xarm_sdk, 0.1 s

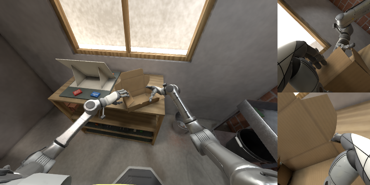R 676 -17 833, -32 84 -44, 95 26 -19, 104, tips 6 -39 115, 24 134 119, 7 134 120, -11 134 117. L 591 141 862, 54 -48 -69, -33 63 -70, 64, tips 12 -11 134, 25 -91 136, 6 -90 135, -12 -91 132. Base. Head 3 45. Camera 134 5 1395, 71 4 -71, 6 -100 0
right.set_servo_cartesian([676.0, -17.2, 832.7, -156.4, -61.6, 84.4])
right.set_gripper_position(850)
right.move_thumb(5.7, -39.4, 114.5)
right.move_index(24.4, 133.5, 119.4)
right.move_middle(6.6, 133.6, 120.1)
right.move_ring(-10.9, 133.7, 116.9)
left.set_servo_cartesian([590.7, 140.9, 862.3, -134.3, 10.5, -141.6])
left.set_gripper_position(521)
left.move_thumb(12.1, -11.0, 134.0)
left.move_index(25.1, -90.9, 135.7)
left.move_middle(6.1, -90.5, 135.2)
left.move_ring(-11.8, -90.9, 131.6)
base.move(0.0, 0.0, 0.0)
head.move(3.3, 44.7)

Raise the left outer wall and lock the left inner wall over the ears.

right.set_servo_cartesian([675.8, -16.3, 826.8, -159.3, -62.6, 87.1])
right.move_thumb(4.7, -33.4, 118.5)
right.move_index(24.5, 133.1, 119.5)
right.move_middle(6.7, 134.3, 120.4)
right.move_ring(-10.9, 133.6, 117.0)
left.set_servo_cartesian([596.3, 127.7, 851.5, -137.1, 5.1, -147.5])
left.set_gripper_position(523)
left.move_thumb(12.2, -10.7, 134.0)
left.move_index(25.1, -91.0, 135.8)
left.move_ring(-11.8, -91.0, 131.6)
